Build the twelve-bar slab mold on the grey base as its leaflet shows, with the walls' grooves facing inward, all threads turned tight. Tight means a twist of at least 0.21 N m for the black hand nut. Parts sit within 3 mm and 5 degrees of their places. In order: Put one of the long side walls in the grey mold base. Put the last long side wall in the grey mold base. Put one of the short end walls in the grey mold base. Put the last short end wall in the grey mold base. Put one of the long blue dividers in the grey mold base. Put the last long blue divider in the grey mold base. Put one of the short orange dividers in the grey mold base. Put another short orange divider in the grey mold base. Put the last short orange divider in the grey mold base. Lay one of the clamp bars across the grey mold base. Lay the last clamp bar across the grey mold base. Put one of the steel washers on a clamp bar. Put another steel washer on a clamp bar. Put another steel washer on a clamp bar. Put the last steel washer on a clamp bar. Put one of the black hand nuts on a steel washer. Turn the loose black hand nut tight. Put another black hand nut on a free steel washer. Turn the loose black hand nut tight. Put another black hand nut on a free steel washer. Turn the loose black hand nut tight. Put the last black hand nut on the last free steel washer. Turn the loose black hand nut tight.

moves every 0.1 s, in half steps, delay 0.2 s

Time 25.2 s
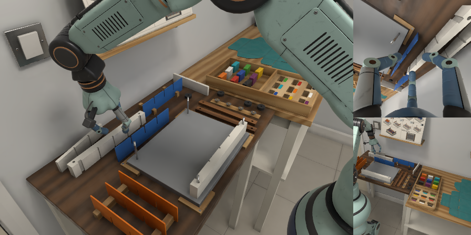C537 R455609380515597519417501556050t500467646i528517647m472517647e523510344

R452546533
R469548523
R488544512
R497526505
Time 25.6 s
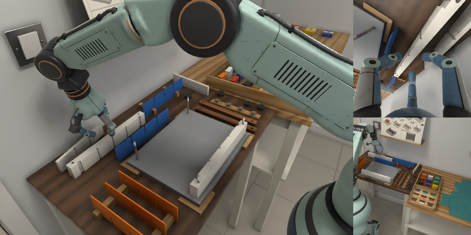C537 R443618387515597520417501556050t500467646i528517647m472517647e513527348

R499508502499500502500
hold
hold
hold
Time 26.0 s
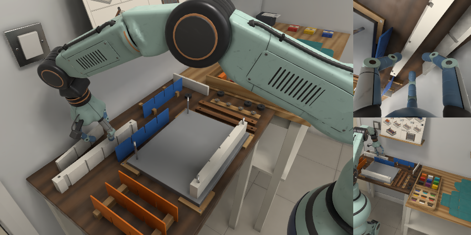C537 R442623388514597520417501556050t500467646i528517647m472517647e511532349

R499490493496500503500
R495480482490500507500
R488480464479500512500
R485490453472498518500
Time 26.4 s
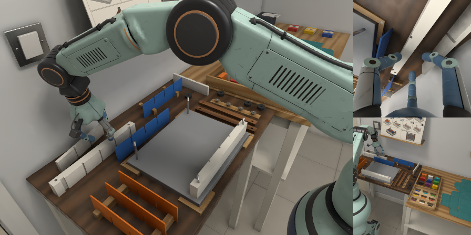C537 R442622387513598518417500556050t500467646i528517647m472517647e511531349

R486500460476498518500
R490506473483500512500
R495506487491500505500
hold
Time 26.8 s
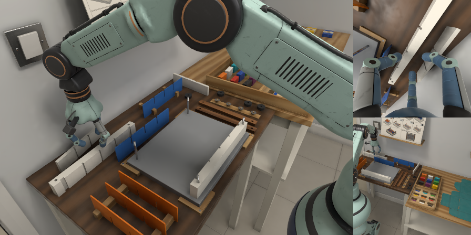C537 R439620378501600502417500555050t500467646i528517647m472517647e514526349

hold
hold
R500520500
R500538500
R500542500499500502500
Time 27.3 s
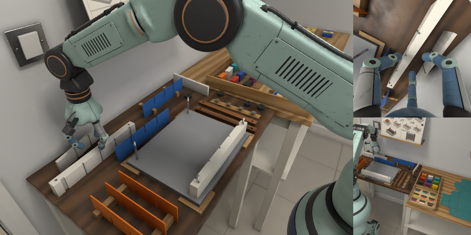C537 R438621376500600499417501555050t500467646i528517647m472517647e514526350

R500536500
R499520502
hold
R500502500
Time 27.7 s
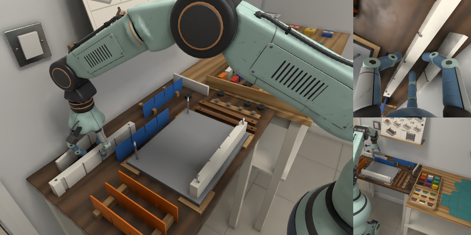C537 R438629376500600499417500555050t500467646i528517647m472517647e513529350

hold
R500500500
hold
Rt500511501i490493500m510494500
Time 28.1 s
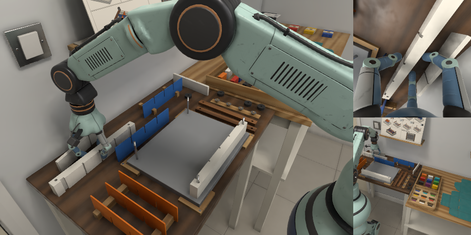C537 R438630376499600499417500555050t500467646i528517647m472517647e512530351

hold
Rt500511500i490493500m511493500
Rt500502499i497498499m503498499
Rt500505497i492496496m507496496
Rt500512494i486492491m513492491
